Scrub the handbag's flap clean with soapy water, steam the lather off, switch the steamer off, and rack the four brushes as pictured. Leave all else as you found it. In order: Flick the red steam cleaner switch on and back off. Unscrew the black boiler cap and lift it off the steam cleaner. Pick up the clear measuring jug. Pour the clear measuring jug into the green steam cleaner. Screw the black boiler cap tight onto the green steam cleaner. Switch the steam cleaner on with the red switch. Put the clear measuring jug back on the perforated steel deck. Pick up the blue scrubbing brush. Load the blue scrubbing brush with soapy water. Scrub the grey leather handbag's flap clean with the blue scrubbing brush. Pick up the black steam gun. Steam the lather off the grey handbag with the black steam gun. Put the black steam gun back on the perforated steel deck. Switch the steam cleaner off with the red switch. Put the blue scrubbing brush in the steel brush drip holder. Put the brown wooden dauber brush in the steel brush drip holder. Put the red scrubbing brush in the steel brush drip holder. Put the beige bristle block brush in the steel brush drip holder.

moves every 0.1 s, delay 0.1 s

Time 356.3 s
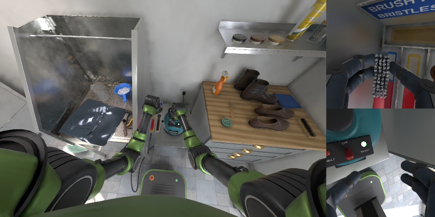C555 R538715363541591489588458477065t500458645i512541646m488540646e550650281 L474686375451580534584554493016t500519645i512486646m488486645e459654278 E505555

hold
hold
hold
hold
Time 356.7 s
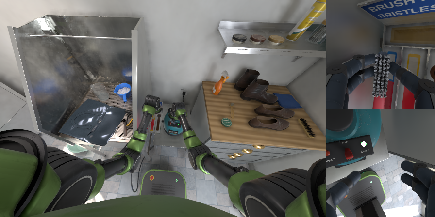C555 R538715363541591489588458477065t500458645i512541646m488540646e550650281 L474686375451580534584554493016t500519645i512486646m488486645e459654278 E505555

Lt500480491
hold
hold
hold
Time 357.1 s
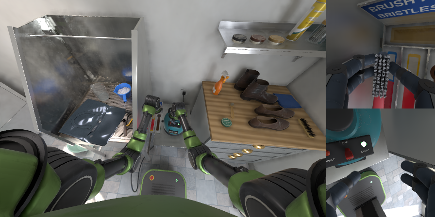C555 R538715363541591489588458477065t500458645i512541646m488540646e550650281 L475686375451580534584554493016t500519645i512485646m488486645e459654278 E505555

hold
hold
hold
hold
